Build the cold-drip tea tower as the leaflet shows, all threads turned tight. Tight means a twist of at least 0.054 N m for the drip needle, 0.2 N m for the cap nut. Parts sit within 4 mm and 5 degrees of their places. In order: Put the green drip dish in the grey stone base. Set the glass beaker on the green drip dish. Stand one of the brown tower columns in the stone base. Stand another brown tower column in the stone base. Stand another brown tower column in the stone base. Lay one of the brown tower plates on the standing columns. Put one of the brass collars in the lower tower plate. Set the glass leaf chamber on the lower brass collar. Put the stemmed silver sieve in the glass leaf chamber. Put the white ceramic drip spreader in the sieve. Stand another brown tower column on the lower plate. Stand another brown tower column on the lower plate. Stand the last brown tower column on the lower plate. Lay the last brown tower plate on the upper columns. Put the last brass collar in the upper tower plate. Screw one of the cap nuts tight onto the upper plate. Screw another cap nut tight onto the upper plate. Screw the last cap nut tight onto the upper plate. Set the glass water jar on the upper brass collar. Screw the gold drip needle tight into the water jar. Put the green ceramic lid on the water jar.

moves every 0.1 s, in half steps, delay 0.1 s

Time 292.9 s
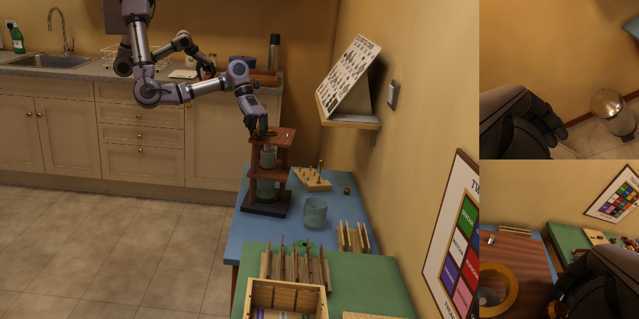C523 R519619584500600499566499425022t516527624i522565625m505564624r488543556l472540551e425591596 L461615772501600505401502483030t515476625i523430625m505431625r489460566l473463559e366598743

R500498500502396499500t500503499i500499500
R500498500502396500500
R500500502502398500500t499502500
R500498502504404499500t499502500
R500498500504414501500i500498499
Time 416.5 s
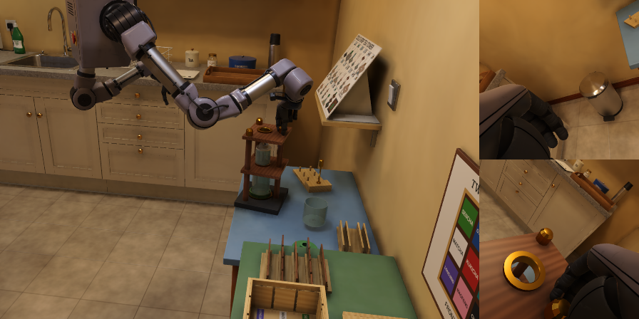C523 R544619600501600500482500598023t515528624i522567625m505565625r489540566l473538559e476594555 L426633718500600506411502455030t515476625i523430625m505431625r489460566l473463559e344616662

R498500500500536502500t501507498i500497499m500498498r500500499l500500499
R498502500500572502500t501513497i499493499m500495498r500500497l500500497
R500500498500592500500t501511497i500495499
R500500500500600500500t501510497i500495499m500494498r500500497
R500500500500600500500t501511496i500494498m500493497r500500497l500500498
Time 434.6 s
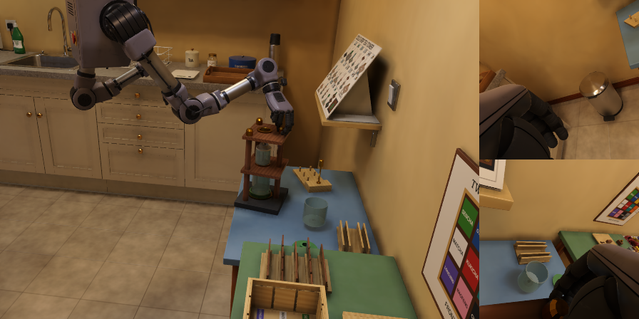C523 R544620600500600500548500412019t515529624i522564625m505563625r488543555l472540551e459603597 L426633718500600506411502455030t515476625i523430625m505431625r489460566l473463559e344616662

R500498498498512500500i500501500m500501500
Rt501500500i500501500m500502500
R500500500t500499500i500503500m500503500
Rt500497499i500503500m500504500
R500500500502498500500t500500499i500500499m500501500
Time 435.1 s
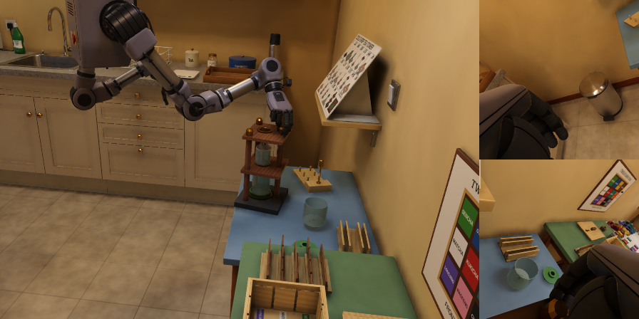C523 R544619600500600499539499408025t515527625i522567625m505566625r488542556l472540551e462600599 L426633718500600506410502455030t515476625i523430625m505431625r489460566l473463559e344616662

R500500500502482500500t500499500i500499500r500500501l500499501
R502500500500458500500t500501500r500499505l500499504
R500502500500432500500m500501500r500499505l500499504
R500500500500414500500r500499506l500499505
R500500498500402500500r500499505l500499504
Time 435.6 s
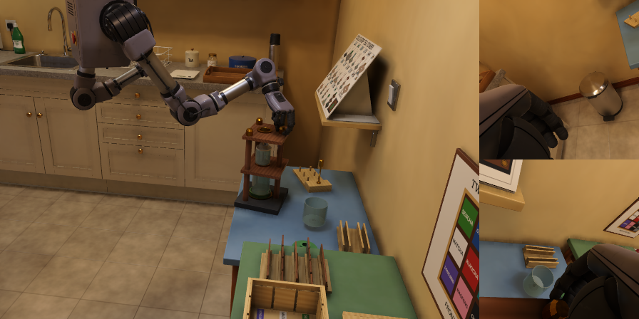C523 R544620600500600500569500428025t515526624i522567625m505567625r489541561l473539555e457604596 L426633718500600506410502455030t515476625i523430625m505431625r489460566l473463559e344616662

R500500500500398500500l500499504
R500500500500398498500r500500502
R500498500502400499500
R500498500502398500500
R500500500502400500500
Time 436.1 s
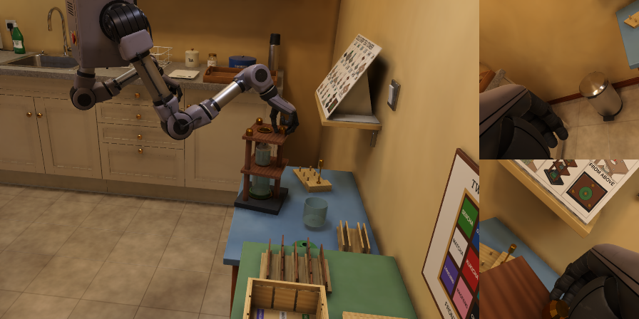C523 R544620600500600499599500513026t515526624i522567625m505567625r489540565l473538559e452611577 L426633718500600505410502455030t515476625i523430625m505431625r489460566l473463559e344616662

R500500500502400500500
R500500500502398500500
R500500498501398502500
R500500498501400502500i500501500
R500500500503398503500
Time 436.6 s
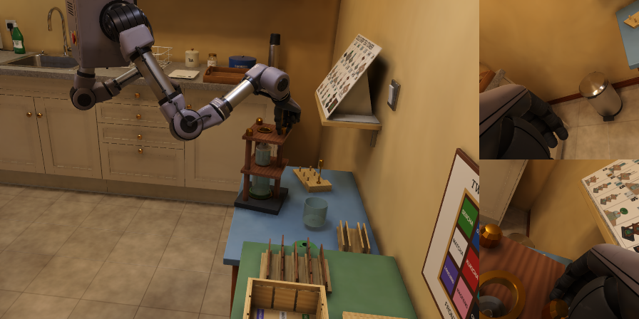C523 R544620600501600498550501587026t515526624i522567625m505567625r489540566l473538559e463603552 L426633718500600505410502455030t515476625i523430625m505431625r489460566l473463559e344616662

R500500500503398503500i500499500
R500498500501414502500t500504500i500495500m500496500
R500498502501434502500
R498500500500480502500m500496500
R500500500500526500500t501511497i500494498m500497498
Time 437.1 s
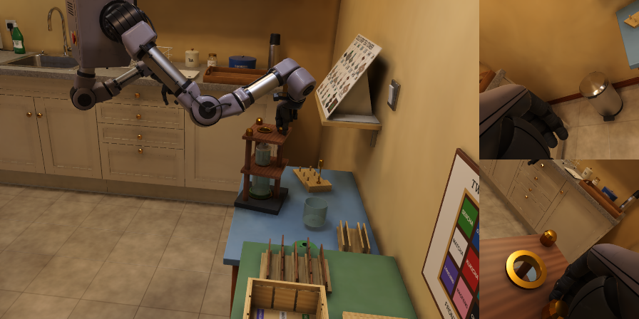C523 R544619600500600500477500597021t515528624i522564626m505564625r489540566l473538559e477593557 L426633718500600506411502455030t515476625i523430625m505431625r489460566l473463559e344616662

R498502500500566500500t503526490i499487495m500491495r500500497l500500498
R500500500500590500500t505534485i499483493m500486493
R500500500500600500500m500488495r500500497l500500497
R500500502502602500500i498481493m500487494r500500497
R500498502502602499500t506530487m500488495l500500498
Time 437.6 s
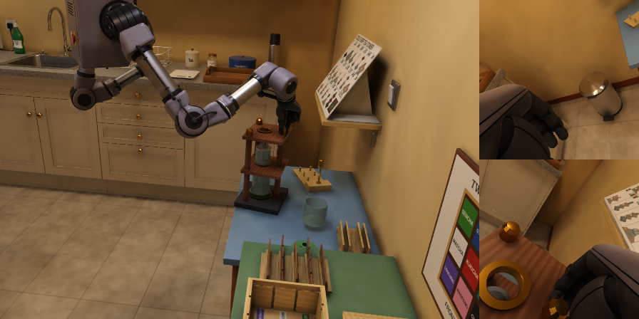C523 R544620600500600499545501589016t513531623i522564625m505562623r489540562l473538557e467600550 L426633718500600506410502455030t515476625i523430625m505431625r489460566l473463559e344616662

R500498502500602498500t506528489i499483494m500489496r500500497l500500498
R500498502500602500500t506525490i499485495m500491496r500501497l500500498
R501500502500602500500t505522492i499487496m500492497l500501498
R501500502498602500500t505519494i499488497m500494498r500501498l500501498
R501498502498602500500t504518495m500496499r500501498l500501498
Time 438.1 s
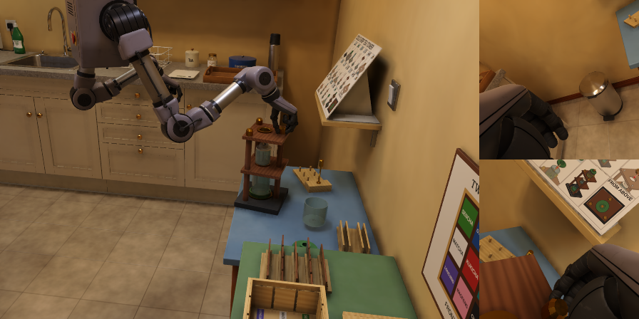C523 R544620599500600501598500518017t514531624i522564625m505561624r488541558l473538554e454610567 L426633718500600506411502455030t515476625i523430625m505431625r489460566l473463559e344616662

R501498502498602500500t503517495i499489497l500501498
R501500502498602500500t503515495i499491497m500498499r500501499
R501500502498602501500t503514496i499492498r500501499l500501499
R501498502498600501500t503512497i499493498m500499500
R502498500498586500500t501505499i500497499m500499500
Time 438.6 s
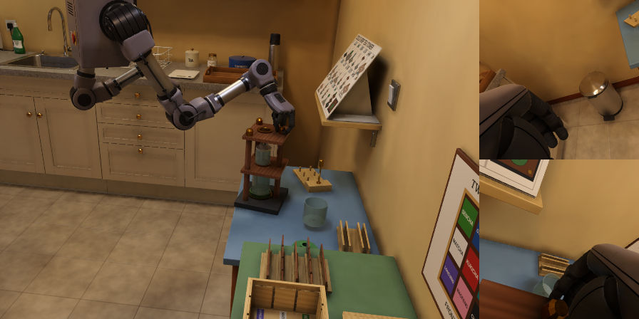C523 R544620600500600501573501432018t514530624i522564625m505562624r488543556l472540551e454607592 L426633718500600506411502455030t515476625i523430625m505431625r489460566l473463559e344616662

R502498500498568500500t500501500i500500499m500499500r500499501l500499500
R502498500498522500500t501500500i500501500m500500499
R502500500500476500500t501500500m500501500
R500500500500436500500t501500500i500501501m500501500
R500500500500414500500t500499500i500502500m500502500
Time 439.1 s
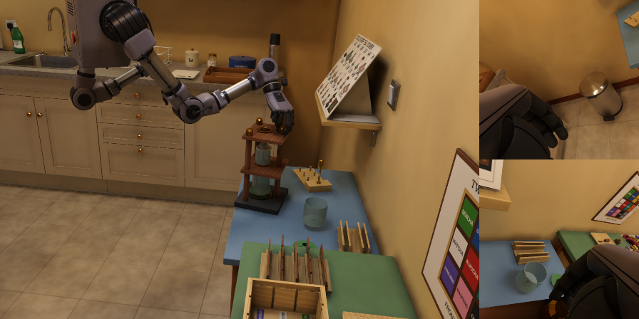C523 R544620600500600500557500418022t514527624i522565626m505563624r488542557l473539551e459603597 L426633718500600506410502455030t515476625i523430625m505431625r489460566l473463559e344616662

R500500500500402500500
R500500498500398500500
R500500498500398500500
R500500500500400500500r500500501l500500502
R500500500502400500500
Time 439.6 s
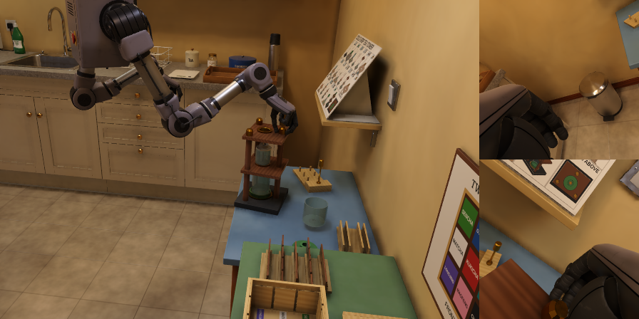C523 R544620600500600499600500494024t514526624i522567625m505565624r488542557l473539551e452610582 L426633718500600505410502455030t515476625i523430625m505431625r489460566l473463559e344616662

R500500500502400500500
R500500500502400500500r500500501
R500500500502398500500
R500500498501398502500
R500500498501398502500
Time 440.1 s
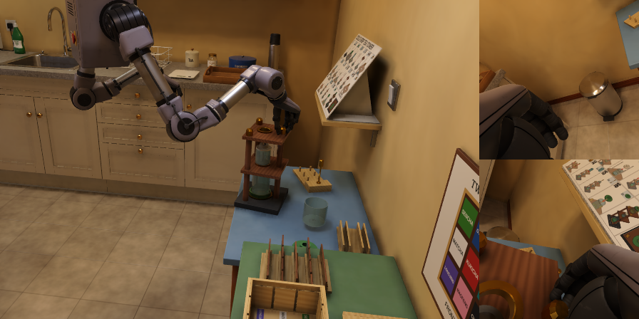C523 R544620600501600498565500576024t514526624i522567625m505565624r488542558l473539553e460606555 L426633718500600505410502455030t515476625i523430625m505431625r489460566l473463559e344616662

R500500500503398503500
R500500500503402503500t501502500i500499500m500501501r500498508l500499506
R499498498501414502500t501505500i500496500m500498501
R500498500501434502500t502513497i500494499m500496499r500499505
R500500500500478502500t503528490i499486496m500488495r500501498l500500499
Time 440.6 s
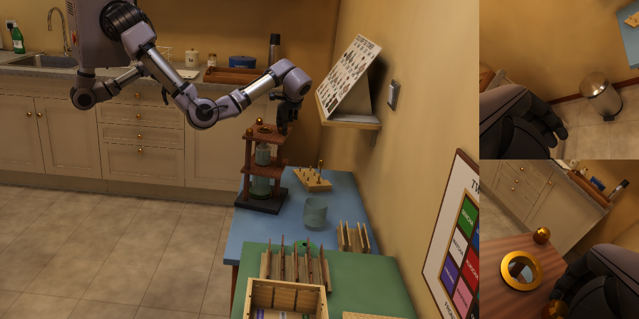C523 R544619600501600500485500599021t515528625i522565626m505564625r489540565l473538558e475594555 L426633718500600506411502455030t515476625i523430625m505431625r489460566l473463559e344616662

R500500500500524502500t504535484i499482493m500485493r500500497
R500500502500566502500t503531487i499484494m500488495r500500497
R500500502500590500500t504529488r500500497l500500498
R500500502500600498500t504527489i499486495l500500498
R500500502500600500500t503524491i499488496m500490496r500500497l500500498
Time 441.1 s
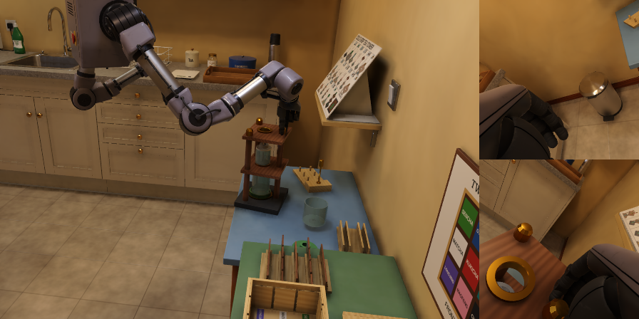C523 R544620600500600500527500596017t514531624i522564625m505563624r489540561l473538556e470597551 L426633718500600505410502455030t515476625i523430625m505431625r489460566l473463559e344616662

R501500502500602500500t503521493i499489497m500492497r500501497l500500498
R502500500500602498500t503519494i499490497m500493498l500501498
R502500500500600498500t503518494i499491497m500494498r500501498l500501498
R502500500498602500500t502516495i499492498m500495498r500501498l500501498
R502500500498602501500t502515495l500501498
